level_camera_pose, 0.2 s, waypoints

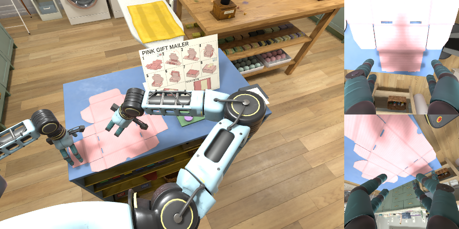R -204 635 383, -46 87 19, -38 0 -93, 58, tips 19 -37 131, 19 37 131, -19 37 131, -19 -37 131. L -418 764 331, 0 100 0, 44 0 -90, 112, tips 19 67 130, 19 -64 131, -19 -64 131, -19 64 131. Base. Camera 1627, 2 83 56, 100 -2 0
R449659346454587519462500407058t500500500i500500500m500500500r500500500 L395691333500600500544500410112t500500500i500500500m500500500r500500500 B500500500

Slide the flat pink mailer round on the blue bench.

R449659346454587519462500407060t500499500i500501500m500501500r500499500 L395700333t500505498i500492497m500492497r500508497
